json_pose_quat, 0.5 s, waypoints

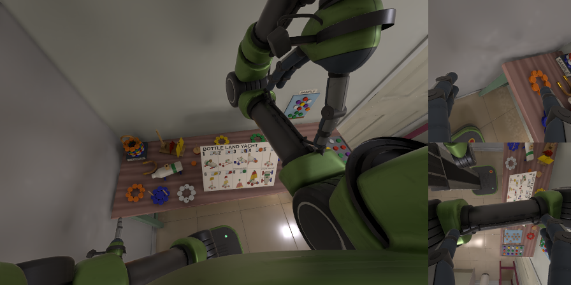R 265 -207 1582, 0 -1 -100, 100 0 0, 126, tips 0 -75 146, 12 74 147, -12 74 147. L 255 410 960, 59 43 -68, 77 -54 33, 126, tips 0 75 145, 12 -74 147, -12 -74 147. Base. Camera 101 -9 1783, 53 -15 -83, -27 -96 1
{"right": {"position": [0.265, -0.207, 1.582], "rotation": [0.001, 0.707, 0.707, -0.003], "gripper": 0.126, "thumb": [0.000, -0.075, 0.146], "index": [0.012, 0.074, 0.147], "middle": [-0.012, 0.074, 0.147]}, "left": {"position": [0.255, 0.410, 0.960], "rotation": [0.032, -0.784, -0.477, -0.396], "gripper": 0.126, "thumb": [0.000, 0.075, 0.145], "index": [0.012, -0.074, 0.147], "middle": [-0.012, -0.074, 0.147]}, "base": [0.000, 0.000, 0.000]}

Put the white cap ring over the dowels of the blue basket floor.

{"right": {"position": [0.265, -0.215, 1.581], "rotation": [-0.001, 0.707, 0.707, -0.001]}, "left": {"position": [0.255, 0.406, 0.962], "rotation": [0.034, -0.784, -0.477, -0.397]}, "base": [0.010, -0.122, 0.093]}
